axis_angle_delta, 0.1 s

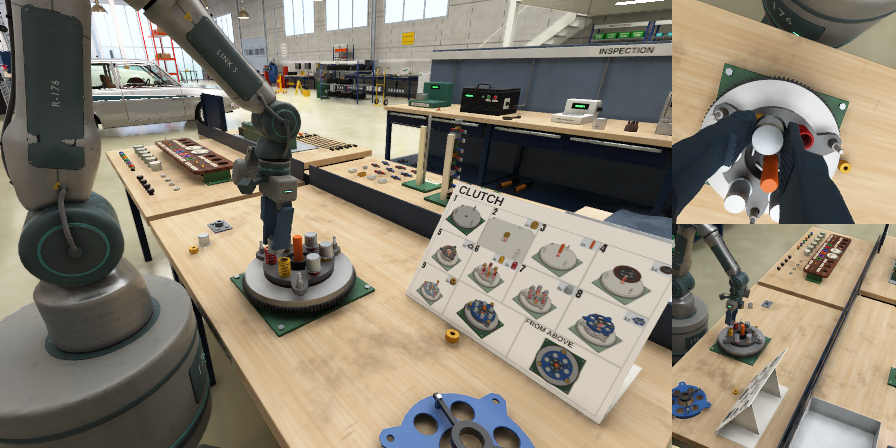R 343 95 149, -12 -3 -99, -32 95 2, 30. Base. Camera 269 -588 494, 28 86 -42, 95 -31 -1

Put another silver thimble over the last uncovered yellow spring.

position: 1.2 -1.2 -1.1; rotation: -0.87 -0.49 0.09 0.7; gripper: 0.0
base: 0.0 0.0 0.0
